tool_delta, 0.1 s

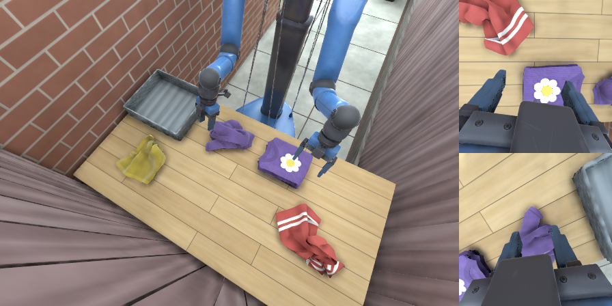R -125 787 502, -17 97 -20, -68 4 73, 50. L 267 739 286, -24 93 -29, -77 0 64, 94. Base. Camera 977, -3 91 41, 100 3 0

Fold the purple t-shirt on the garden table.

R495493523497493516500 L500500500 B500500500
